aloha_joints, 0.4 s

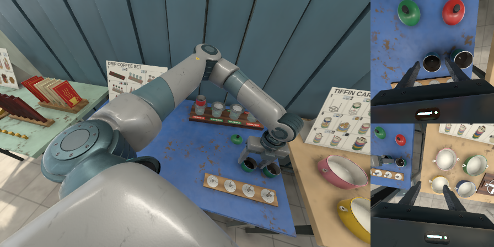R joints 117 44 -103 92 109 -96 16, 623 -290 317, 0 0 -100, 52 -85 0, 71. L joints 93 16 -107 113 87 -74 127, 490 4 48, 0 0 -100, 50 -86 0, 82. Torso joints 673. Base. Head 44 49. Camera 112 53 595, 47 46 -75, 70 -72 0
[1.624, 0.286, -1.860, 1.969, 1.510, -1.300, 2.212, 0.64, 2.048, 0.763, -1.795, 1.611, 1.911, -1.669, 0.274, 0.56, 0.673, 0.000, 0.000, 0.000, 0.773, 0.851]

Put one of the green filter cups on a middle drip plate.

[1.596, 0.280, -1.876, 1.955, 1.479, -1.289, 2.213, 0.40, 2.048, 0.763, -1.795, 1.611, 1.911, -1.668, 0.274, 0.56, 0.673, 0.000, 0.000, 0.000, 0.772, 0.851]
